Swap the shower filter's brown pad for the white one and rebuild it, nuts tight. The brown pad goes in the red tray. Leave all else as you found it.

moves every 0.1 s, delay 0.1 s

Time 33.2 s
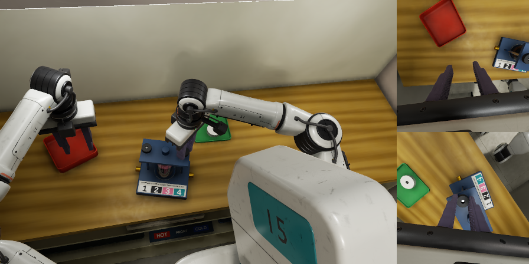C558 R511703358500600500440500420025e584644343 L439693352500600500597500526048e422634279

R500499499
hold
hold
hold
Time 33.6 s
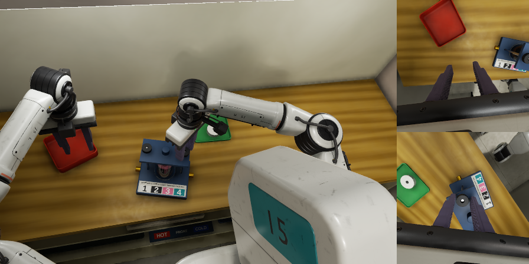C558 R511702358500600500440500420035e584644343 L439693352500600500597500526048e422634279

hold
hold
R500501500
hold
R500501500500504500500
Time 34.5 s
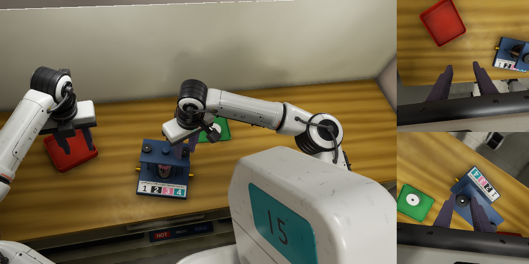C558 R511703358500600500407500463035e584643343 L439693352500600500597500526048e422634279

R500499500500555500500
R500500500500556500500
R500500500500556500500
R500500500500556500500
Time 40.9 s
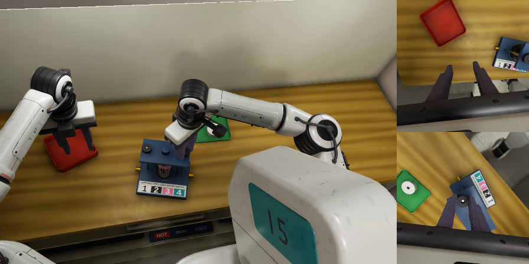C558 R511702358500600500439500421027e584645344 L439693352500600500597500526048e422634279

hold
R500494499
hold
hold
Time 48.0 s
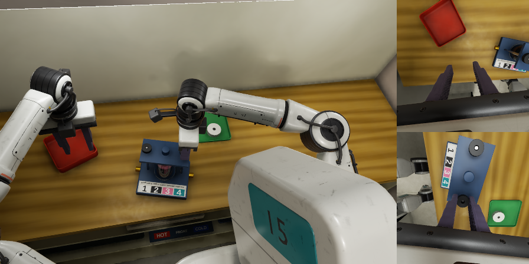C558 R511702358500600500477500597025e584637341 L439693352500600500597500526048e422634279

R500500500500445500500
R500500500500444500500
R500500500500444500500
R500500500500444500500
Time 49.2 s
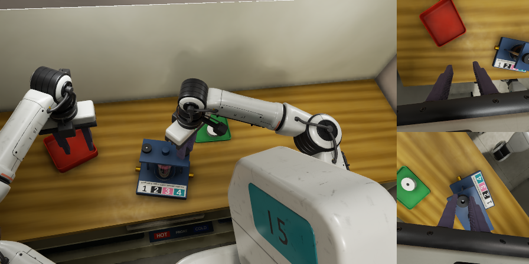C558 R511702358500600500440500420025e584645343 L439693352500600500597500526048e422634279

hold
hold
R500491499500501500500
R503483498500503500500
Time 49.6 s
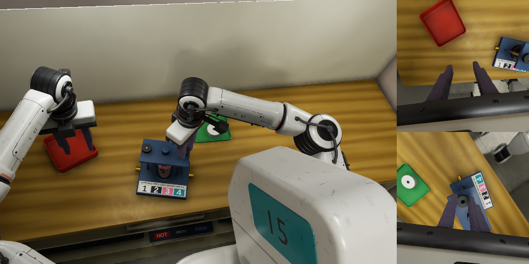C558 R511701358500600500441500420025e584644343 L439693352500600500597500526048e422634279

R511483496500511500500
R522489494500519500500
R533494491500529500500
R541498488500537500500e543491504 L501499500
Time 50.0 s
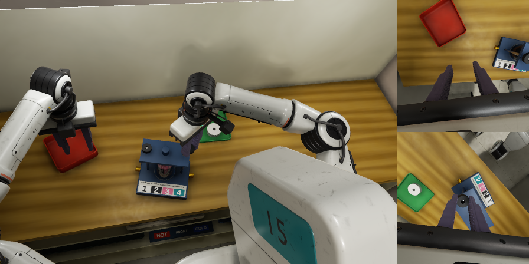C558 R517694356499600500425500434025e593640344 L439693352500600500597500526048e422634279

R546500486499541499500e546490501 L501492500
R546502485499542499500 L503486501500501500500
R542506487499542500500 L510488502500504500500
R536512489499542500500 L519493504500508500497
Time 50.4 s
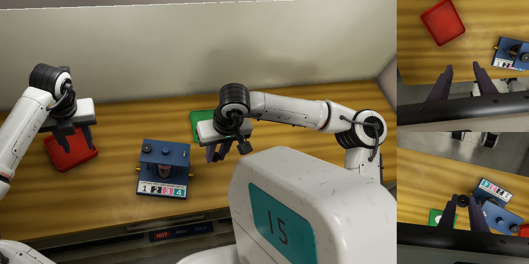C558 R536695349500600501401500489025e613637343 L440689352500600500597500525048e423632280

R528520491499543499500 L530497507500511500500
R521527493499543499500e520501496 L538499509500514500500e513492516
R513535496500542500500 L543500509500516500500e516491518
R507541498500542500500 L545500509500517500500e517493519
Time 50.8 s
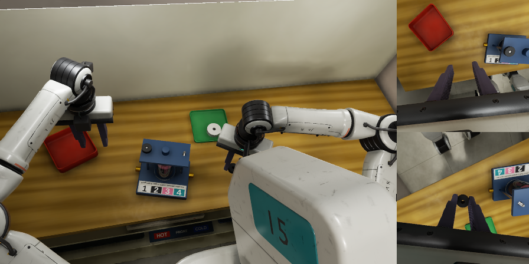C558 R547705346500600500414500551025e623638341 L454688355500600500600500507045e429629286

R502546499500543500500 L546501510500517500500e518495521
R500548500500543500500 L544501510500517499500e520495521
R500548500500542501500 L540501509500515499500
R500545500501540501500 L535502508500513500500
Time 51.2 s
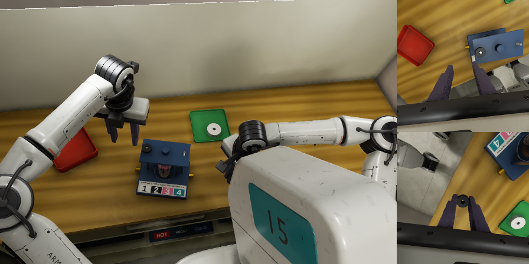C558 R548725345501600500462501592025e622644344 L474688358500600500598500481045e437627294

R500537500501533500500 L525510505500509500500
R500529500500525500500 L514518503500505499500
R499520500500514500500 L505520501
R499513500501505500500 L501518500
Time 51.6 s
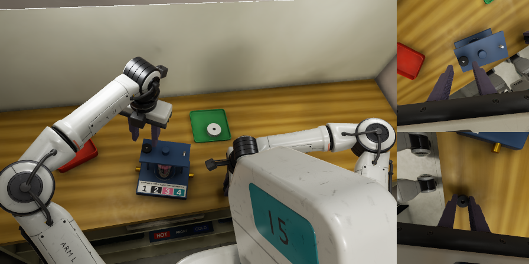C558 R549740345500600500505500600025e619650346 L483693360500600499595500470045e440629299

R500506500 L500511500
R500502500500500501500
hold
R501500500
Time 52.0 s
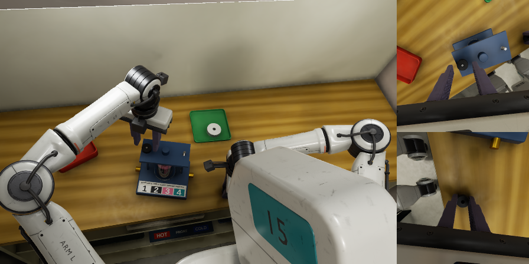C558 R548743345500600500507500600025e620651346 L483697360500600500595500470045e440630299

R500500500500500499520 L500500500500501500500
R500500500 L500502500500504500500
L500505500500507500500
L499507501501510500500
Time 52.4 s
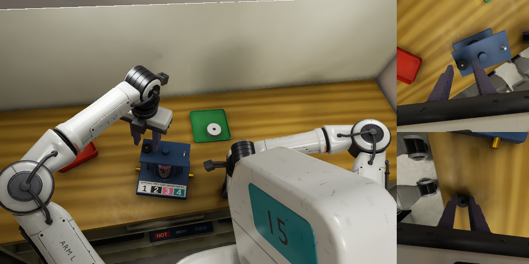C558 R548743345500600500507500600025e619651346 L483698360500600500594500466045e439631299

L500509501501511500500
L500512500500507500500e499502501
R500499500 L500514499
R500492500 L500508500500501500500
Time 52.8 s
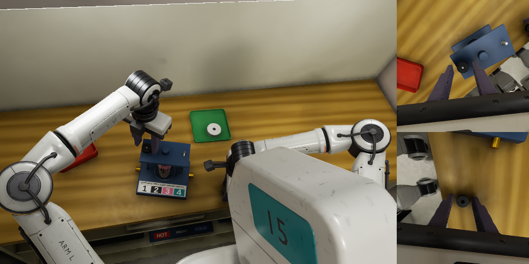C558 R548743345500600500507500600045e619651346 L483702360500600500589500455045e438633300

R500484500 L499503500500501500460
R500474500 L500500500500500500460
R500466500 L500500500500500500460
R500463500e505479493
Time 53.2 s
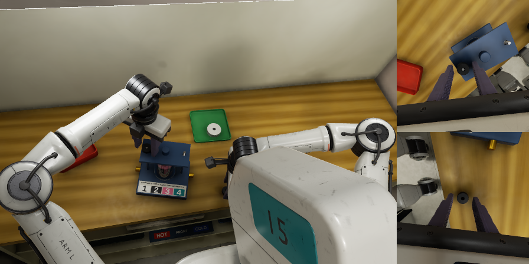C558 R548734345500600500507500600045e621646344 L483704360500600500589500455045e438633300

R500465500 L500500500
R500472500 L500500500500500500470
R500481500 L500500500
R500491500
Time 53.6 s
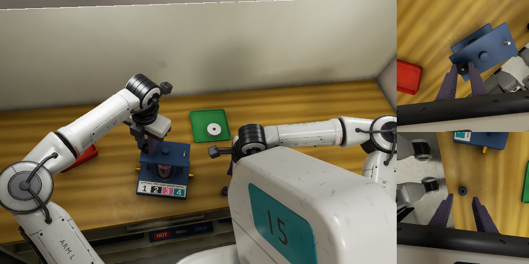C558 R548720345500600500507500600045e622639342 L483704360500600500589500454025e438633300

hold
hold
hold
hold
L500500500500476500500
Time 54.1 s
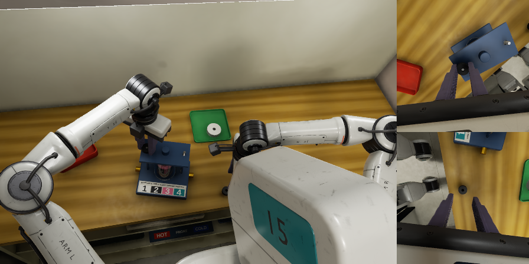C558 R548719345500600500507500600045e622639342 L483704360500600500589500454025e438633300

L500500500500457500500
L500500500500468500500e504492499
hold
hold
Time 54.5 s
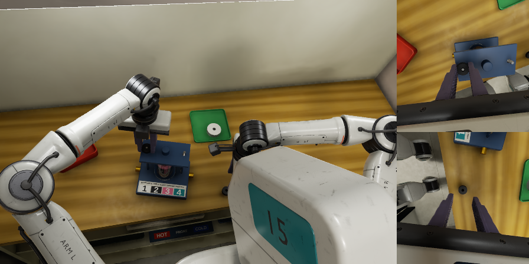C558 R548719345500600500507500600045e622639342 L483704360500600500600500495025e439631299

hold
L500500500500477500500
L500500500500453500500
L500500500500445500500e506489498
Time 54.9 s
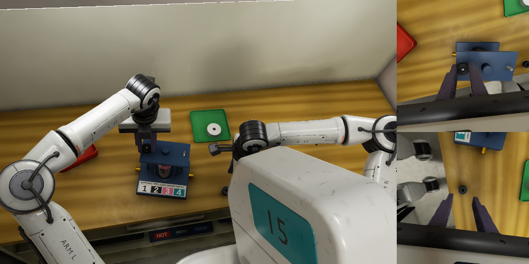C558 R548719345500600500507500600045e622639342 L483704360500600500596500529025e440630299

L500500500500445500500
L500500500500445500500
L500500500500444500500e509488498
L500500500500444500500
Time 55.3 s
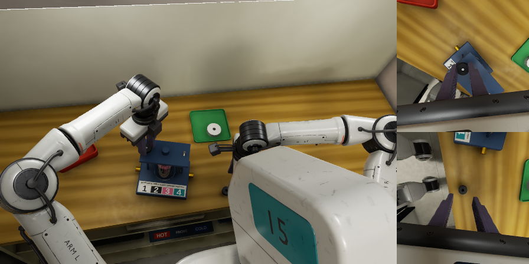C558 R548719345500600500507500600045e622639342 L483704360500600500543500590025e443625298

L500500500500444500500e503496500
L501500500500445500500
L501500500500445500500e500501501
L501500500500444500500
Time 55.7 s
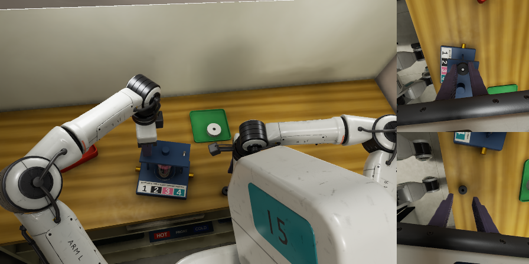C558 R548719345500600500507500600045e622639342 L483704360500600500462500593025e444623297

L500500500500444500500e500501500
L500500500500444500500
L500500500500444500500e499501500
L500500500500445500500e497503501
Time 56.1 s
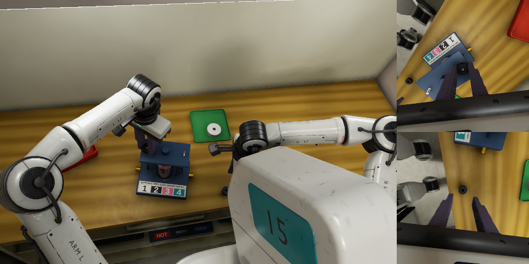C558 R548719345500600500507500600045e622639342 L483704360500600500410500543025e444623297

L500499500500445500500e499501500
L500499500500444500500e500500500
L500499500500444500500
L500499500500444500500e500500500
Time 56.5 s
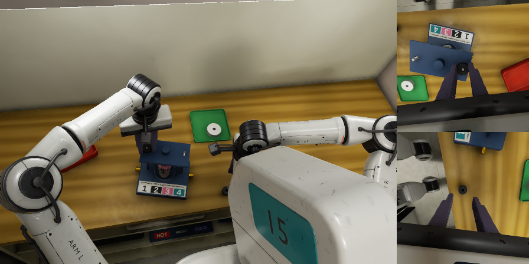C558 R548719345500600500507500600045e622639342 L483703360500600500412500453025e444623297

L500499500500444500500
L500499500500444500500e500500500
L500499500500444500500e499501500
L500499500500445500500e498502500
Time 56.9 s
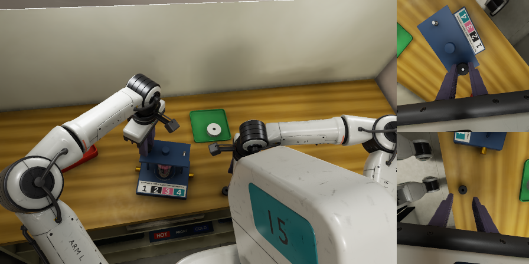C558 R548719345500600500507500600045e622639342 L483703360500600500477500403025e444623297

L500499500500445500500
L500499500500444500500
L500499500500448500510
L500499500500468501500
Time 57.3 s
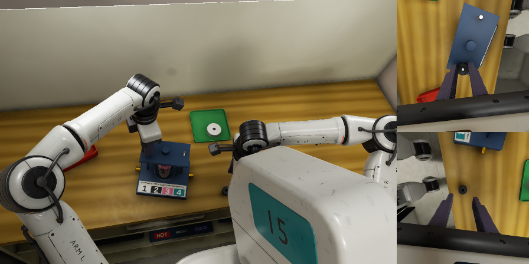C558 R548719345500600500507500600045e622639342 L483703360500600500554500416025e446620297

L500499500500488501500
L500500500500498500500
hold
hold
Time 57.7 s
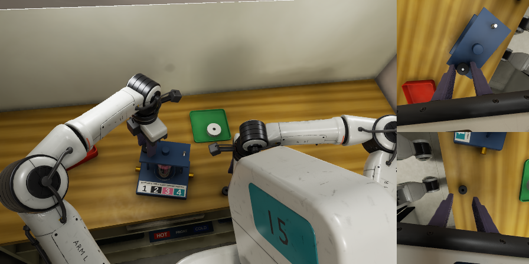C558 R548719345500600500507500600045e622639342 L483703360500600500563500422035e447620296

hold
L500500500500523500500
L500500500500547500500
L499500500500555500500
L500500500500555500500
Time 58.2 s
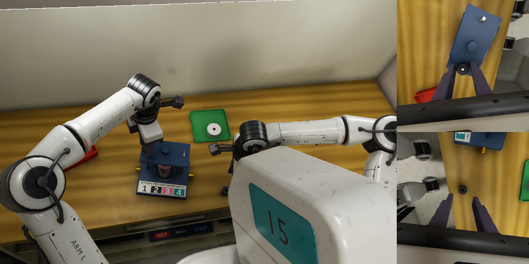C558 R548719345500600500507500600045e622639342 L483703360500600500523500403035e444623297

L500500500500556500500
L500500500500556500500
L500500500500555500500
L500500500500555500500
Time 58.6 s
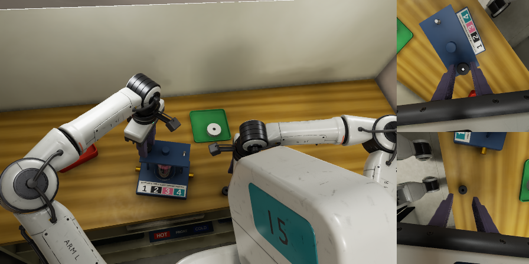C558 R548719345500600500507500600045e622639342 L483703360500600500443500418035e440629299

L500500500500556500500e495508501
L500500500500556500500
L500500500500555500500
L500501500500555499500
